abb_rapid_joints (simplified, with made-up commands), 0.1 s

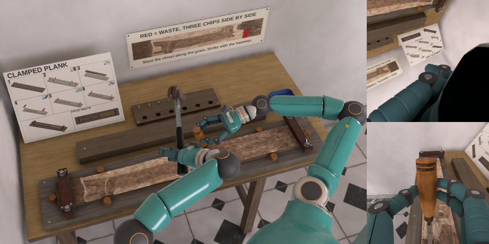R joints 121 117 -90 122 160 -29 27, 512 -235 199, 51 78 -36, 83 -55 0, 24, tips 0 -22 144, 12 20 146, -12 20 146. L joints 156 44 -73 113 -110 104 151, 495 -27 352, 88 0 -47, 28 80 52, 0, tips 0 4 140, 12 33 61, -12 32 58. Torso joints 335. Base. Camera -7 528 1376, 40 -50 -77, -78 -62 0
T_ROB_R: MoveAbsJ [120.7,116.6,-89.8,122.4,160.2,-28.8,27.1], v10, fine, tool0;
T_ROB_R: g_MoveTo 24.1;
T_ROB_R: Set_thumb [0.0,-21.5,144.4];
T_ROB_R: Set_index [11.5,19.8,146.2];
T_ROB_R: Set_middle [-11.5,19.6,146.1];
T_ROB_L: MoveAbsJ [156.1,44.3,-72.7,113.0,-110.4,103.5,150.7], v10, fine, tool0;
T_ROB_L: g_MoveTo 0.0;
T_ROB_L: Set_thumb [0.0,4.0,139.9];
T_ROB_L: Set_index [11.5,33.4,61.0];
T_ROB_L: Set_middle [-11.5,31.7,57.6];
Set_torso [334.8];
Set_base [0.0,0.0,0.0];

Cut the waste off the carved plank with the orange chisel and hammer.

T_ROB_R: MoveAbsJ [120.7,116.6,-90.0,122.2,160.6,-28.9,26.5], v10, fine, tool0;
T_ROB_R: g_MoveTo 9.3;
T_ROB_R: Set_thumb [0.0,7.1,130.6];
T_ROB_R: Set_index [11.5,-3.4,137.0];
T_ROB_R: Set_middle [-11.5,-3.0,137.0];
T_ROB_L: MoveAbsJ [152.3,37.8,-75.6,113.9,-107.5,104.0,147.9], v300, fine, tool0;
T_ROB_L: Set_thumb [0.0,-1.5,137.4];
T_ROB_L: Set_index [11.5,9.4,23.2];
T_ROB_L: Set_middle [-11.5,-10.9,19.6];
